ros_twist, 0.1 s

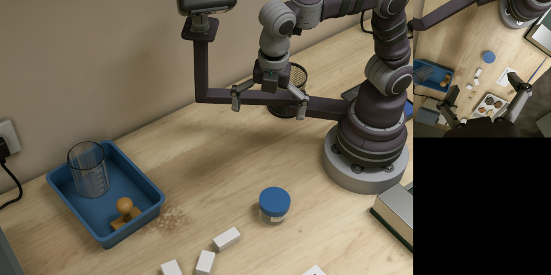R 150 -198 265, 0 0 -100, 0 100 0, 92. Camera 813 -163 951, -65 -13 -75, -19 98 -1

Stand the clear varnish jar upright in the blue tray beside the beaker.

twist: {linear: {x: 0.000, y: -0.001, z: 0.001}, angular: {x: -0.01, y: 0.00, z: -0.01}}
gripper: {position: 0.092}
